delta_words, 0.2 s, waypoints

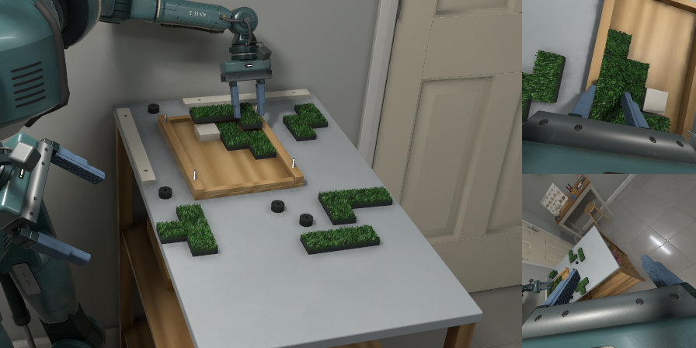R -175 634 897, 77 59 25, -2 40 -92, 110. L 40 943 1787, 14 91 -40, -95 0 -33, 47. Base. Camera 1001, 4 53 85, 100 -7 0

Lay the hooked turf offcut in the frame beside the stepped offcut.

L left 1 down 6 near 1 tipaway 1 close 10 B500500500
